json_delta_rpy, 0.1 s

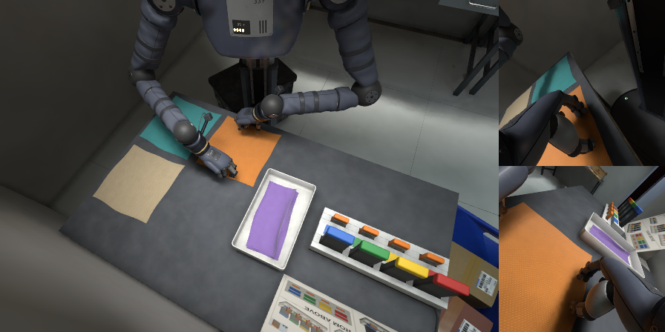R 368 -105 16, 0 0 -100, 40 92 0, 45, tips 15 17 125, 24 75 126, 7 78 125, -10 40 66, -21 39 59. L 169 -26 15, 0 -1 -100, 40 92 -1, 48, tips 15 -12 125, 24 -75 126, 7 -74 126, -10 -40 66, -21 -39 60. Base. Camera 820 72 891, -47 -9 -88, -7 100 -6

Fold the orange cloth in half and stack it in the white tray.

{"right": {"grip": 0.30, "thumb": {"thumb_x": 0.0, "thumb_y": 1.6, "thumb_z": 0.0}, "middle": {"middle_x": -1.1, "middle_y": -0.1, "middle_z": 0.0}}, "left": {"grip": 0.34, "thumb": {"thumb_x": 0.1, "thumb_y": -3.9, "thumb_z": 0.0}, "index": {"index_x": 0.0, "index_y": 3.3, "index_z": -0.9}, "little": {"little_x": -0.4, "little_y": 0.1, "little_z": -1.1}}}
